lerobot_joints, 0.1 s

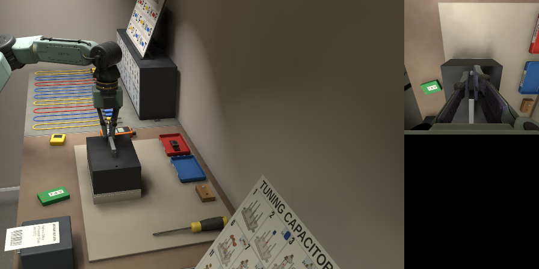R joints -79 104 74 119 -110 -97 47, 609 116 142, 0 0 -100, 100 0 0, 8. Torso joints 617. Base. Camera 473 -1078 750, 31 84 -45, 95 -31 7
{"j1.pos": -78.9, "j2.pos": 104.4, "j3.pos": 74.1, "j4.pos": 118.6, "j5.pos": -110.2, "j6.pos": -96.7, "j7.pos": 47.1, "grip.pos": 6, "t1.pos": 617.1, "forward.pos": 0.0, "left.pos": 0.0, "turn_left.pos": 0.0}

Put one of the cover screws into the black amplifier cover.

{"j1.pos": -78.9, "j2.pos": 104.3, "j3.pos": 74.2, "j4.pos": 118.6, "j5.pos": -110.1, "j6.pos": -96.7, "j7.pos": 47.0, "grip.pos": 5, "t1.pos": 617.1, "forward.pos": 0.1, "left.pos": 0.0, "turn_left.pos": 0.0}
